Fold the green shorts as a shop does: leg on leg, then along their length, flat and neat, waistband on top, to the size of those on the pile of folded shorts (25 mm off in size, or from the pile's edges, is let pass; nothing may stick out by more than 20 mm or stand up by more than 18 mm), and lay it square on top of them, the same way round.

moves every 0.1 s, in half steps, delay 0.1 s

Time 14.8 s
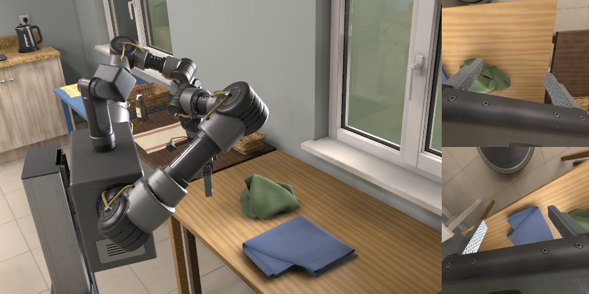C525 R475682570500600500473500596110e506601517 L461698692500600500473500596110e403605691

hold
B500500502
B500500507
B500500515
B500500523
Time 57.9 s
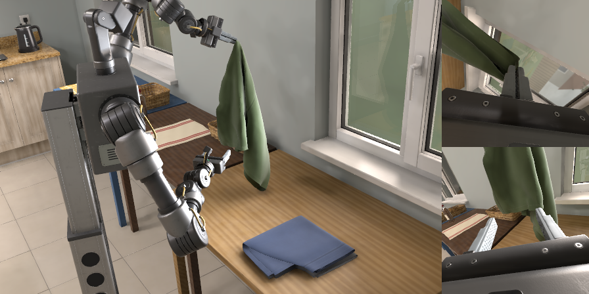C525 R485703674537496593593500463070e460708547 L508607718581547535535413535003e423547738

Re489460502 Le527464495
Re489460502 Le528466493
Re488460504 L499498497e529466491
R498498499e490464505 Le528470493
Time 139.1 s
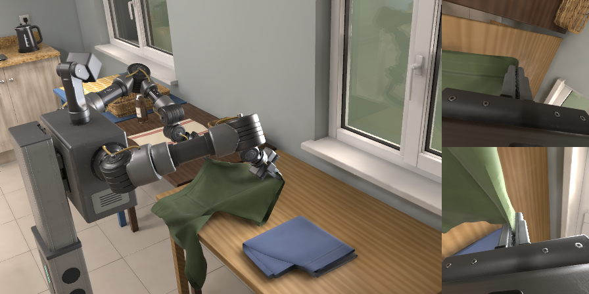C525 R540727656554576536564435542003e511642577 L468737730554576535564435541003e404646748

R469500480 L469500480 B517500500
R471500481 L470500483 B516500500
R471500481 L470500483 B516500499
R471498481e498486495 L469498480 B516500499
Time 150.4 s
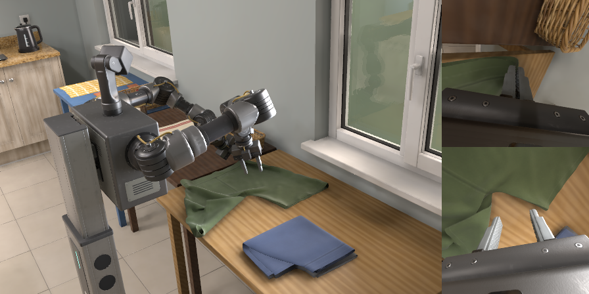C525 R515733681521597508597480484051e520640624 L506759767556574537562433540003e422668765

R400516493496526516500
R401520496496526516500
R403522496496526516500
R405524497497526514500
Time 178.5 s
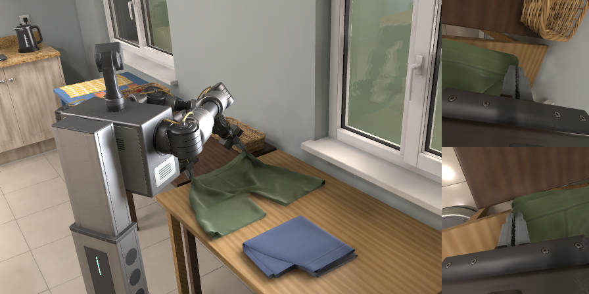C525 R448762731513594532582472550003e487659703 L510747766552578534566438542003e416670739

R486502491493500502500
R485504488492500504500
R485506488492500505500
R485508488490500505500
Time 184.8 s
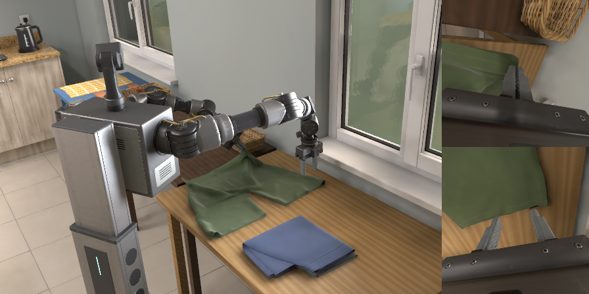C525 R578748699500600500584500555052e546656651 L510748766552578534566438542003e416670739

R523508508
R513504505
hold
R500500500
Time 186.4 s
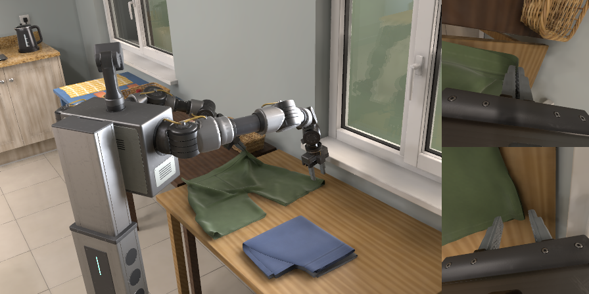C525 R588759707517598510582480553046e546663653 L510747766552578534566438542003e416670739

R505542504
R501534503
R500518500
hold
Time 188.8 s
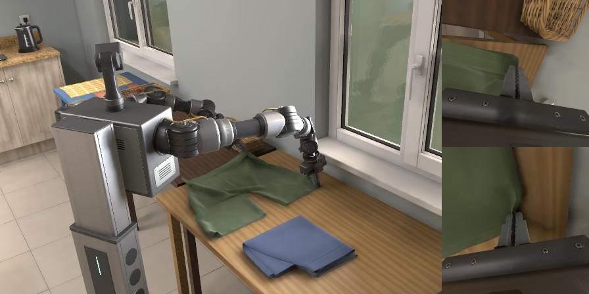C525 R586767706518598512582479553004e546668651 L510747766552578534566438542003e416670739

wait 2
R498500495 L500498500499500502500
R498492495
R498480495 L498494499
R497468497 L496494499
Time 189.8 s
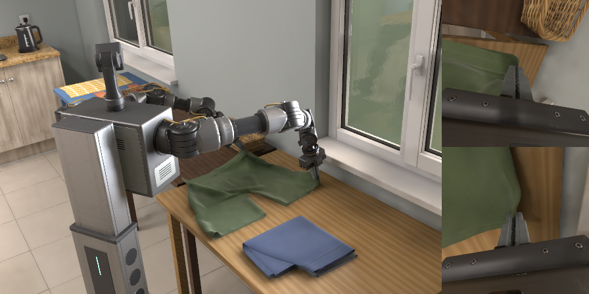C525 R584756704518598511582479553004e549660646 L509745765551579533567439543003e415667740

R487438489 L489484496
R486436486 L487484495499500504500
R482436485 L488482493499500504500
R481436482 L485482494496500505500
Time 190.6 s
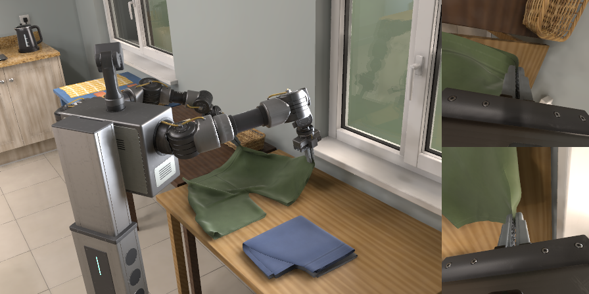C525 R577731698518598511582479553004e551646633 L503738763547583531569444545003e412660744

R465444472 L478480490498500506500e488478509
R462446471 L478478490496500505500
R460450470 L476478489496500505500
R460452470e495460466 L473478486496500505500
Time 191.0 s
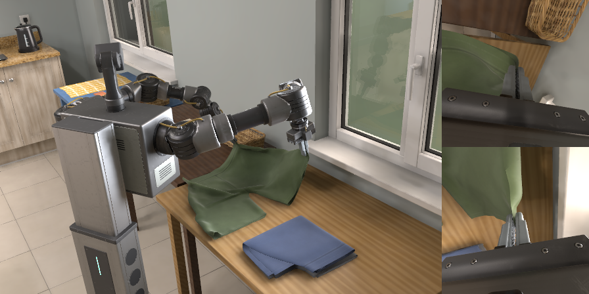C525 R571722693518598511582479553004e552642627 L500735761545584529571446546003e411657745

R457452467e495462468 L470476483498500506500
R455452466e493460468 L468478482496500505500
R451456465e491462467 L468478482496500505500
R449460464e491464467 L466480483496500505500
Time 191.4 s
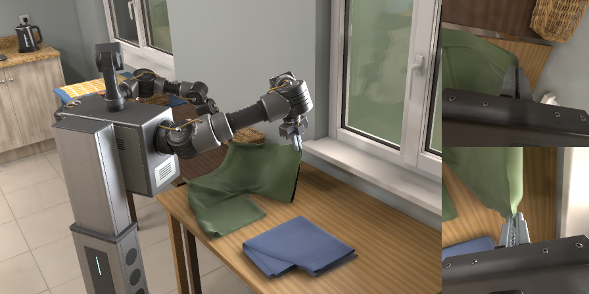C525 R562713687518598511582479553004e551635621 L494730758542586528572449547003e408652747

R447466464e490466469 L466482483496500505500
R447472464e490468469 L466484481498500506500
R448476462500500500500 L466488481498500506500
R448480462 L466490481496500505500
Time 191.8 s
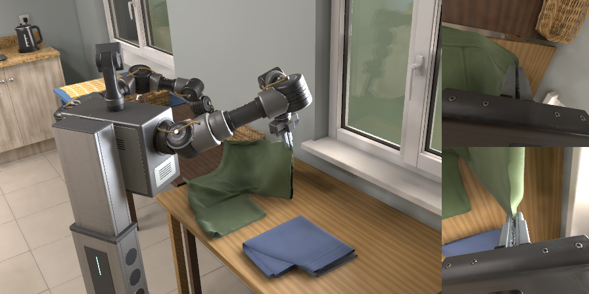C525 R552706679518598512582479553004e549628614 L488727754540588526574453548003e404648750

R449482464501500498500e493482474 L466490481496500505500
R449484464e487472476 L468492482496500505500
R450484467e488474481 L468494484498500506500
R452488468500500500500e492482482 L469494485
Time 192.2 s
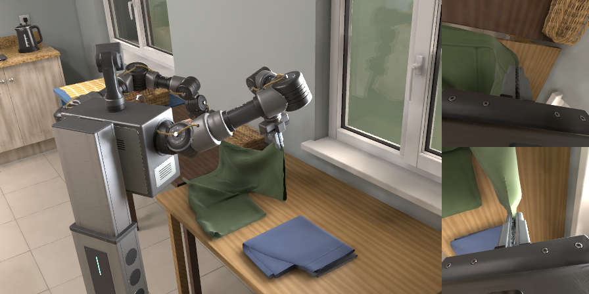C525 R541703671519597512582477553004e547623607 L481725751536590524575456549003e400645752

R459492472501500498500 L474496484499500504500
R468496478 L479498488497500503500
R475496482 L484500490
R481498487 L488500493
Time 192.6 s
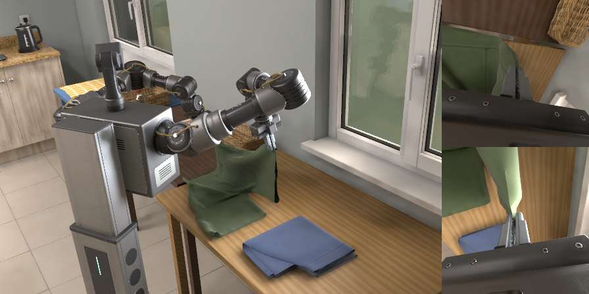C525 R534702667520597513581476553004e546621605 L476725748535591523576458550003e398644753

L493500495499500502500
hold
hold
hold
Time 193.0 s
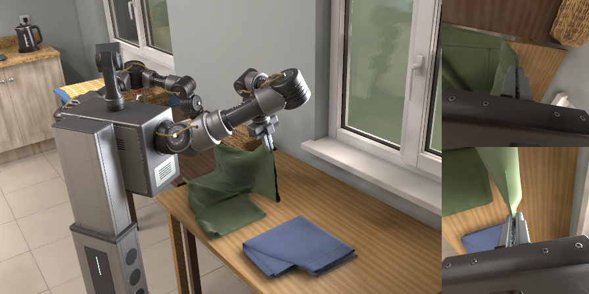C525 R533702666520597513581476553004e546621605 L475725747534591523576459550003e398644753

R498498499
hold
hold
hold
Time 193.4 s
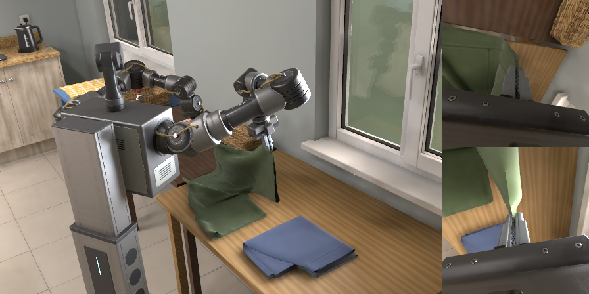C525 R533701666520597513581476553004e546621605 L475725748534591523576459550003e398644753

hold
hold
hold
hold
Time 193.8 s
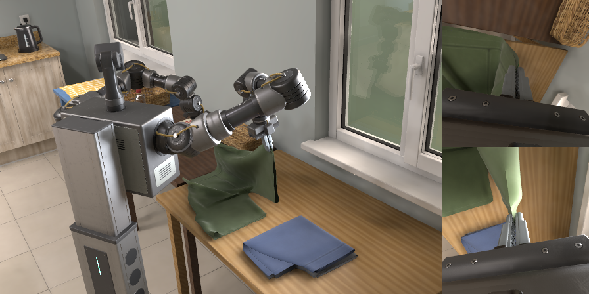C525 R533701666520597513581476553004e546621605 L475725748534591523576459550003e398644753

hold
R499500502 L497500501
R500500506 L496500505 B499500498
R501498509 L497500508 B498500496
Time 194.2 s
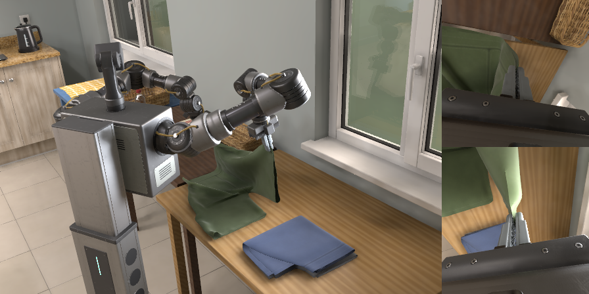C525 R533702666520597513581476553004e546621605 L475725748534591523576459550003e398644753

R500498511 L497498508 B497500494
R500498513500498500500 L497498509500498500500 B496500492
R500500517 L495498513 B496500491
R503500522500496500500 L493500519500496500500 B495500489
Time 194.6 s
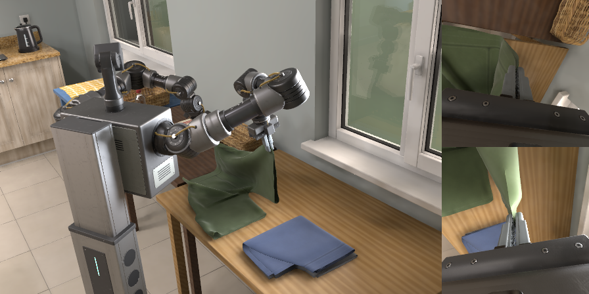C525 R533701665520597512582477552004e545620604 L476725747535591522577459549003e398644753

R502498529 L492500523500496500500 B494500487
R502498535502496501500 L488500526500494500500 B493500485
R501498539503494499500 L486498527 B492500484
R501498543501494498500 L484498532500494500500 B491500483
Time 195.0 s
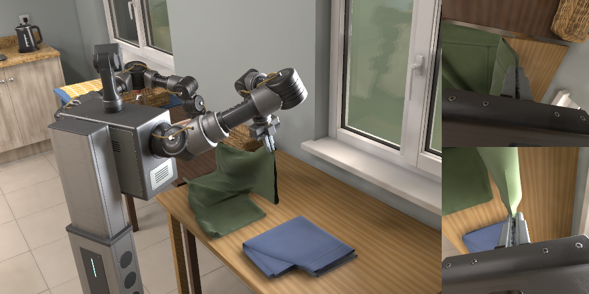C525 R534701663520597512583477551004e543620601 L478725746535591522577459548003e400644752

R500498547500494500500 L482500536500494500500 B491500481
R500498551500492500500e492486544 L480500537500492500500 B491500480
R501500556500492500500 L479500541500492500500 B490500479
R501500560500492500500 L477500545500492500500 B489500478
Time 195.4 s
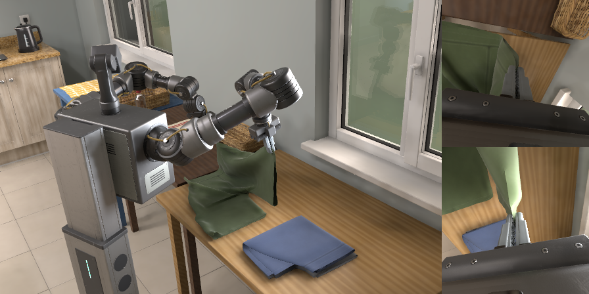C525 R535701661521597512583476550004e537617597 L480725745535591521578459547003e401645751

R500498564502492501500 L475498546502492501500 B489500477
R501498566502490501500 L474500548502490501500e473492516 B489500476
R501498566501490498500 L474500548500490500500 B489500476
R502500569501490498500 L473500552500490500500 B488500476
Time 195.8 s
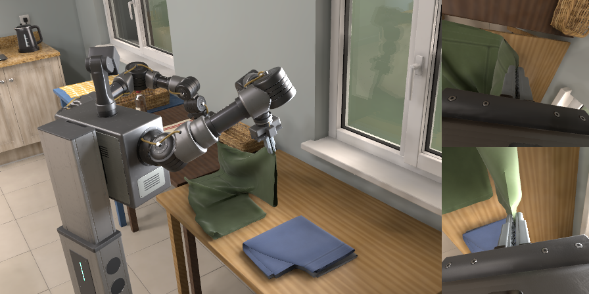C525 R535701660520597512584477550004e533616595 L481725744535591521579459546003e402644750

R500500570501490498500 L471498551500490500500 B488500476
R499498572500490500500 L470498553500490500500 B488500475
R498498574500490500500 L470498553500490500500 B488500474
R501498573502490501500e485496563 L470500553500490500500 B488500475
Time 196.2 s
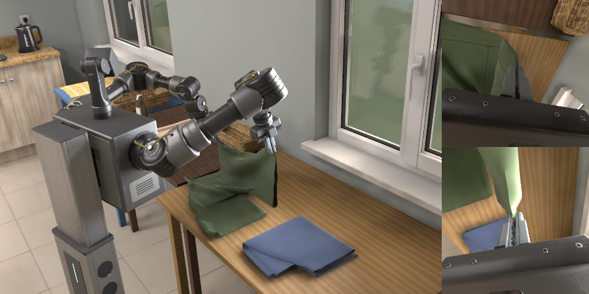C525 R535701659521597511584476549004e527616594 L481725743536591521579459546003e402644749

R501500573502490501500 L470500553500488500500 B488500476
R501498573501488498500 L468500552500488500500 B488500476
R499498572501488498500 L468498552500490500500 B488500476
R498498570500490500500 L469500550500490500500 B489500477
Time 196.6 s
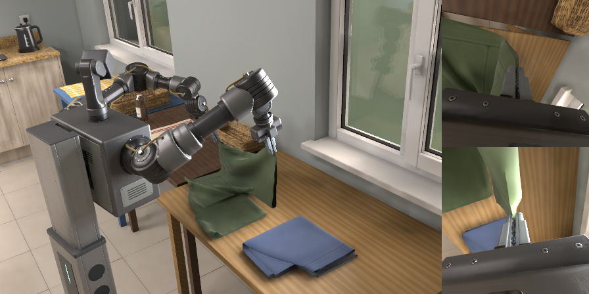C525 R535701659521597511584476550004e519615592 L481725743535591521578459546003e402645749

R498500570500490500500 L469500550500490500500 B490500478
R499500568500490500500 L470500547502490501500e470492517 B490500479
R499500566501490498500 L471500549502490501500 B490500480
R496498563502492501500 L471498545500490500500 B491500481
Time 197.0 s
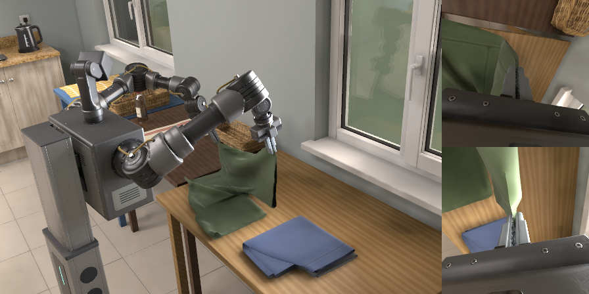C525 R535702660520597511583477550004e510617593 L481725744535591521578459546003e401644748

R496498556502492501500 L472498541500490500500 B492500483
R499498555500492500500 L473500539500492500500 B492500484
R498500552501492498500 L476500536500492500500 B493500486
R497500548501494498500 L475500533500494500500 B494500488
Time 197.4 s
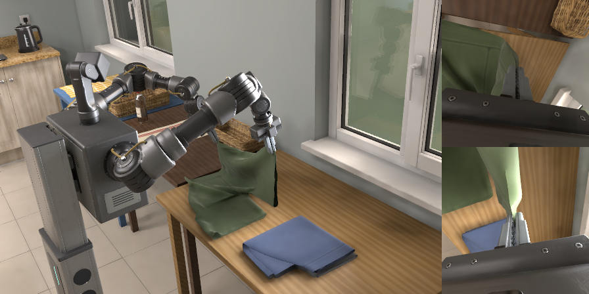C525 R535701661520597512583476550004e504618595 L480725744535591522578459547003e400645748

R495498543500494500500 L478498530499494502500 B494500489
R497498537500494500500 L480498527499494502500 B495500491
R497500531500494500500 L482498521 B496500492
R497500525 L483500517500496500500 B498500495
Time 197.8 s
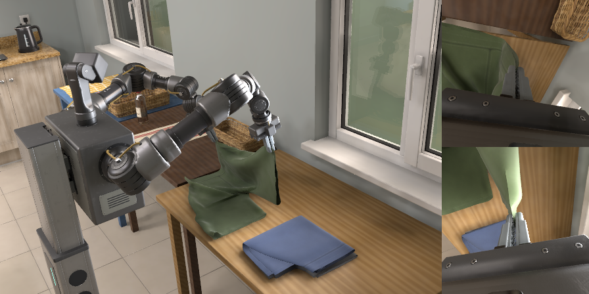C525 R534701663520597512582476551004e500620597 L478724745535591522578459548003e399645749

R496500522500496500500 L486500516 B498500496
R496500518 L489500513500496500500
R495500513 L488500509
R495498509 L490498505
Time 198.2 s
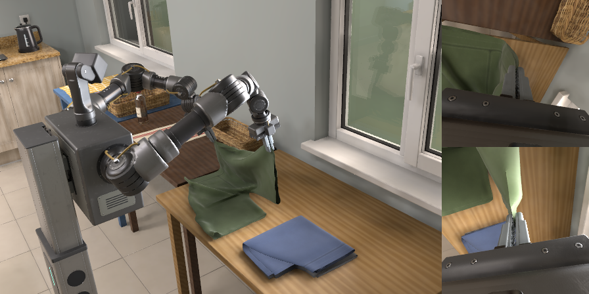C525 R533702665520597512582476552004e498621599 L476725747534591522577459549003e397645750

R498498506500498500500 L494500504
hold
R499500502 L497500501
hold
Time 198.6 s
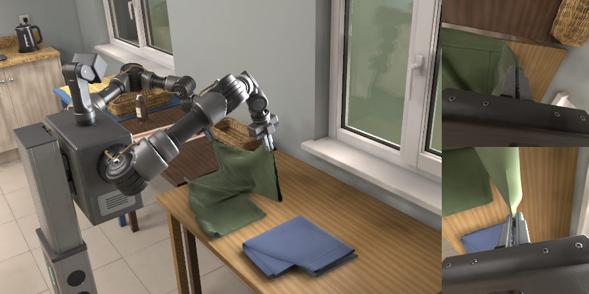C525 R533701666520597512581476553004e498621600 L476725748534591522577459549003e396645750

R499498497 L500498500
hold
R501498498 L501500498
hold
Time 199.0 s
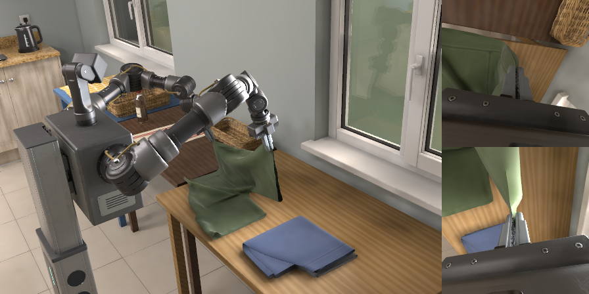C525 R533701666520597513581476553004e498620600 L476725748534591522577459549003e396645750

L500500500
hold
hold
hold
hold
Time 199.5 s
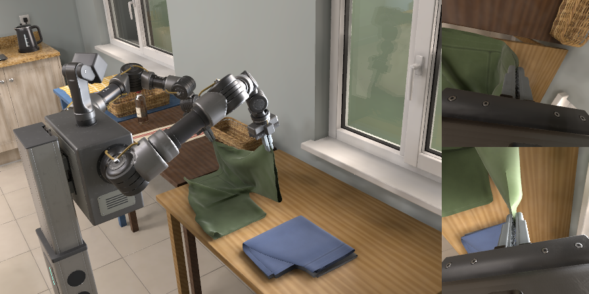C525 R533701666520597513581476553004e498621600 L476725748534591522577459549003e396645750

hold
hold
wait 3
R492500493 L493498495
R483500487 L488498493501500498500
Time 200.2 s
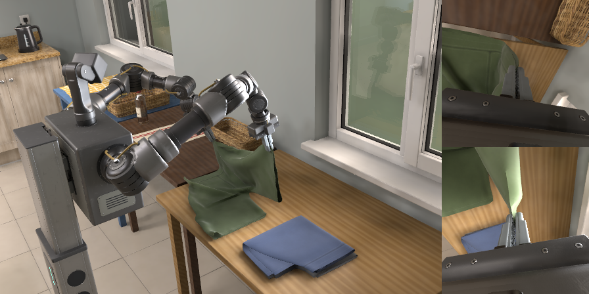C525 R533701666520597513581476553004e498621600 L476725748534591522577459549003e396645750

R472500479501500498500 L479500488501500496500
R461502473 L471502485503500497500
R453508466503500499500 L464504482504500495500
R446514461 L461506479504500495500
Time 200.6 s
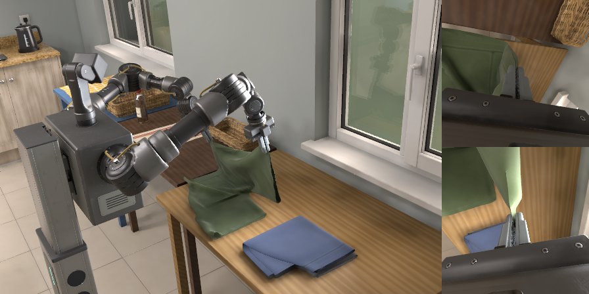C525 R527702662521597513581475553004e500618593 L471725745536590524576457549003e392646752

R442516460503500499500 L458510476502498494500
R441520457501500498500 L458512476504498495500
R442522460501500498500 L458512476505500493500
R442524460501500498500 L457514478505500493500
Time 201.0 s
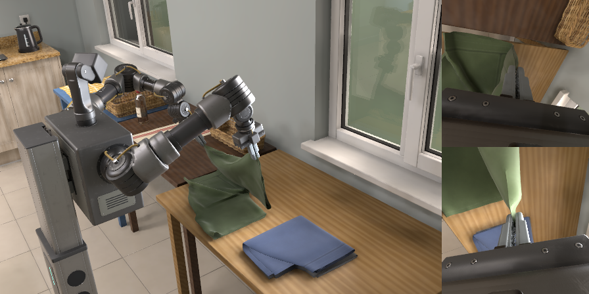C525 R518705655522596515581473553004e502618587 L464727742539588526574453548003e388647754

R444526460501500496500 L459518479505500493500
R446530461503500497500 L461520479505500493500e487508506
R448536462503500497500 L461524477505500491500
R448542462503500497500e504508501 L463526478505500491500
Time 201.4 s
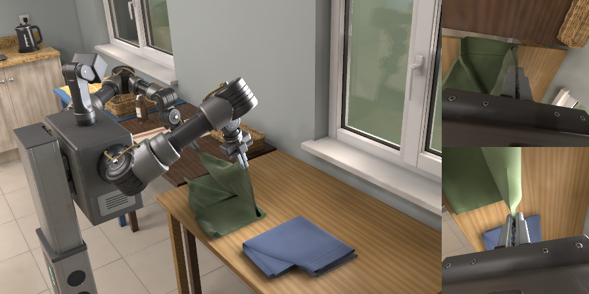C525 R506711646525596516580470552004e504619582 L455730737544585529571447546003e384650756

R449546464501500496500 L463532478505500491500
R450550467501500496500 L466534481505500491500
R453552470501500496500 L468536482505500491500
R460554470502500494500 L472534483507500492500
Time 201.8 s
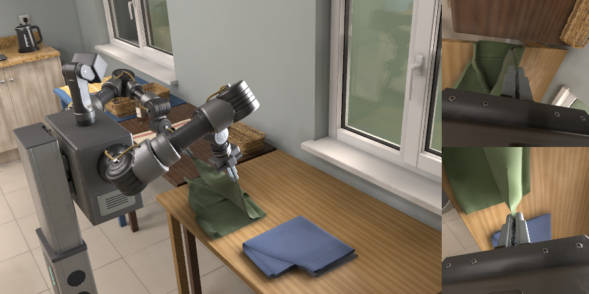C525 R497719640527595518579468552004e505621584 L449736733549582531568442545003e383654757

R464556472505500493500 L474534484507500492500
R465560474505500493500 L476534485505500491500
R466562477505500491500 L480534486505500491500
R467566479505500491500 L479536488505500491500
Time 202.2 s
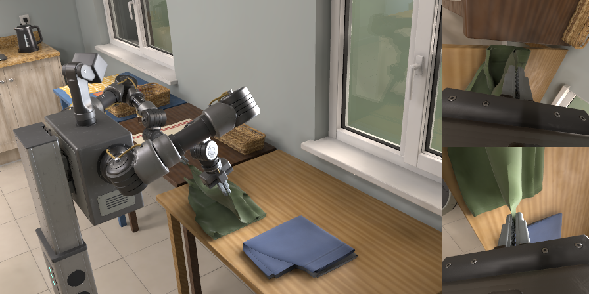C525 R489732634531593520578463550004e505631594 L444743730554577535564436542003e384663757

R471566481505500491500e485558569 L481536489505500493500
R475566482505500493500 L484534490505500493500
R478560485505500493500 L488530491505500493500
R481554489505500493500 L489526494505500493500
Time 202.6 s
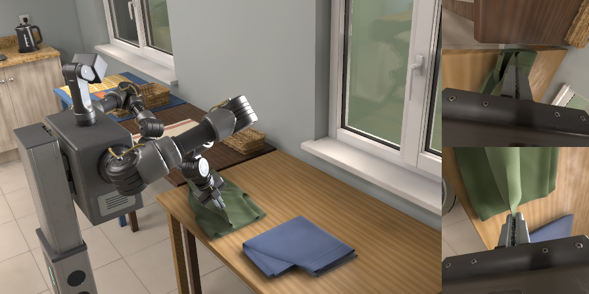C525 R484743631536590523576457549004e503640603 L441749728557574537562432540003e385669757

R486542491 L492520497
R491530495501500496500 L494514498
R497516497 L496506499501500498500
R499506497501500498500
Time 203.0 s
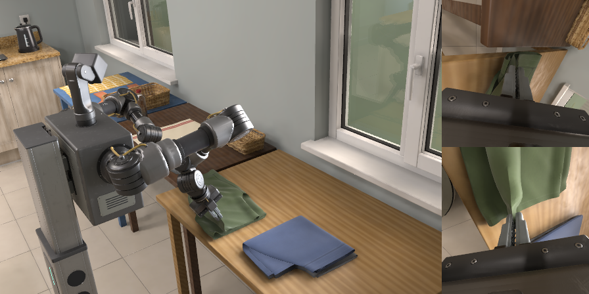C525 R481752629539589525574454548004e501650612 L439754727559571539560430539003e381675757

hold
hold
hold
hold
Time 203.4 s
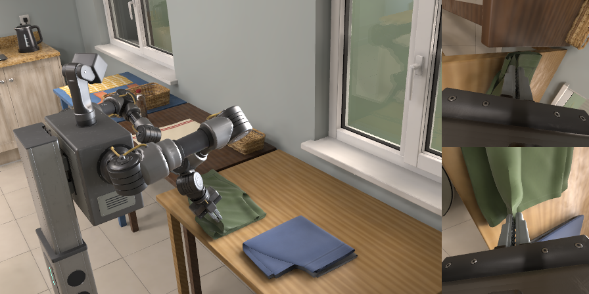C525 R481753629539588526574453548004e500651613 L439754727559571539559429539003e379676757

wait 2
R507494505 L504496501
R514486509499500502500 L509490503499500502500
R524474515497500503500 L518480509498500506500
R533464521496500505500 L523474513495500507500
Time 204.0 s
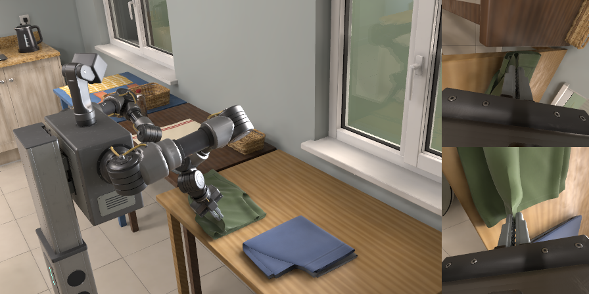C525 R483750631538589525574454549004e502648608 L440752728558572538560430539003e382673757

R542454526497500508500 L530468517495500509500e508450503
R546448532497500509500 L531466520495500509500
R549446535495500509500e518448434 L535462521495500509500
R553446536495500509500e509450446 L537462522495500509500
